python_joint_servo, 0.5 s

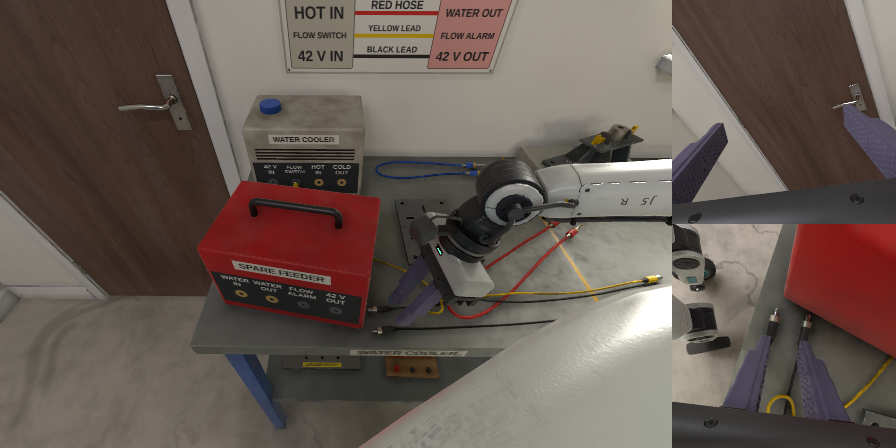R joints 50 89 -69 137 -97 59 -24, 308 -258 897, 12 32 -94, 94 -34 0, 30. L joints 79 70 -11 137 -108 90 28, 424 291 1395, 98 -13 -15, -17 -93 -31, 128. Torso joints 395. Base. Head -29 46. Camera 140 -39 1365, 61 -34 -72, -48 -87 0
right.servo_j([0.876, 1.548, -1.205, 2.389, -1.686, 1.038, -0.413])
right.gripper.move(0.030)
left.servo_j([1.374, 1.226, -0.185, 2.392, -1.883, 1.576, 0.488])
left.gripper.move(0.128)
torso.move(0.395)
base.move(0.000, 0.000, 0.000)
head.move(-0.506, 0.803)

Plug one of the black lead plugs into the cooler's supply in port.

right.servo_j([0.824, 1.459, -1.245, 2.392, -1.814, 1.021, -0.349])
